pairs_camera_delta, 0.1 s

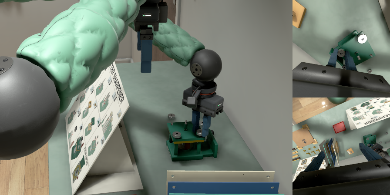R -5 -90 1036, -2 89 46, -7 -46 88, 110. L 159 95 1432, -2 88 47, -75 -32 58, 23. Camera 845, 2 -89 -46

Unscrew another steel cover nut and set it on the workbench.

R: position x=+0 y=+0 z=+0 rotation rx=-0.1 ry=+0.0 rz=+0.0 | L: position x=-1 y=+0 z=-1 rotation rx=+0.6 ry=-25.7 rz=-13.4 grip=-8
